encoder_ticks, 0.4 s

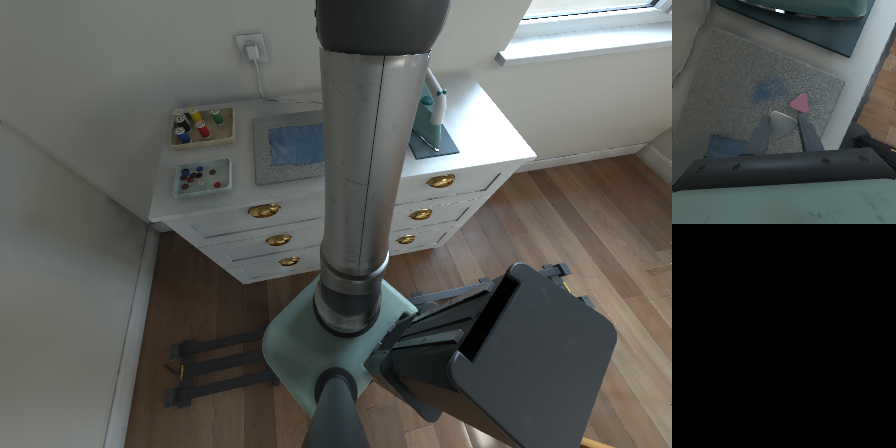R joints 52 11 7 113 -25 46 -111, 329 -382 936, -5 -34 -94, -99 14 0, 35. Torso joints 404. Base. Camera -22 103 1397, 33 -35 -88, -72 -69 0
2636,2178,2127,3337,1768,2569,784,35,404,0,0,2048

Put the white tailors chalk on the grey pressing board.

2580,2254,2119,3368,1699,2484,891,26,404,0,0,2048
